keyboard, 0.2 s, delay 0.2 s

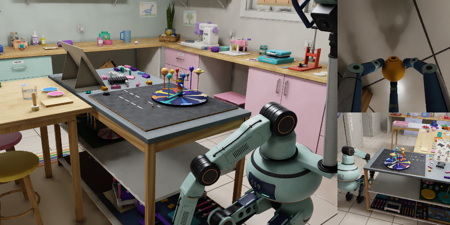R 93 1259 1193, 12 99 3, -38 7 -92, 48, tips 0 -32 146, 27 16 146, -28 16 146. Base. Camera 1331, 1 34 94, 100 -2 0

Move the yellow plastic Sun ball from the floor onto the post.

> a5 r44 s15 i1 e4 x15
